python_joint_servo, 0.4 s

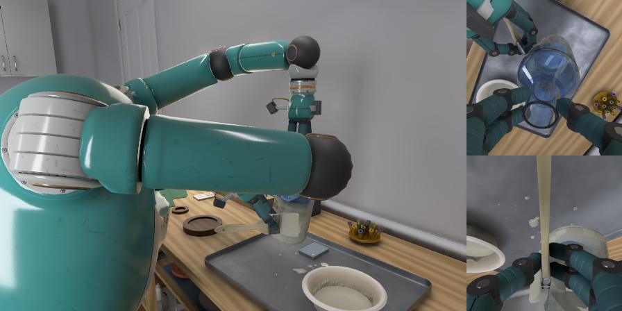R joints 94 24 -78 121 48 -105 29, 397 40 131, 56 -2 -83, 10 99 4, 1, tips 0 -8 146, 12 10 146, -12 10 146. L joints 120 46 -83 91 -69 89 120, 470 44 280, 0 1 -100, 65 76 1, 26, tips 0 21 145, 12 -21 146, -12 -22 147. Torso joints 458. Base. Camera 160 -648 447, 21 96 -21, 98 -22 -3
right.servo_j([1.632, 0.410, -1.365, 2.105, 0.837, -1.831, 0.500])
right.gripper.move(0.001)
right.move_thumb(0.000, -0.008, 0.146)
right.move_index(0.012, 0.010, 0.146)
right.move_middle(-0.012, 0.010, 0.146)
left.servo_j([2.103, 0.804, -1.457, 1.594, -1.206, 1.545, 2.086])
left.gripper.move(0.026)
left.move_thumb(0.000, 0.021, 0.145)
left.move_index(0.012, -0.021, 0.146)
left.move_middle(-0.012, -0.022, 0.147)
torso.move(0.458)
base.move(0.000, 0.000, 0.000)

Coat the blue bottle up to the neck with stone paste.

right.servo_j([1.689, 0.339, -1.393, 2.016, 0.903, -1.857, 0.632])
right.gripper.move(0.000)
right.move_thumb(0.000, 0.021, 0.128)
right.move_index(0.012, -0.015, 0.131)
right.move_middle(-0.012, -0.011, 0.136)
left.servo_j([2.168, 0.813, -1.551, 1.596, -1.141, 1.479, 2.909])
left.gripper.move(0.011)
left.move_thumb(0.000, -0.009, 0.131)
left.move_index(0.012, 0.003, 0.135)
left.move_middle(-0.012, 0.003, 0.136)
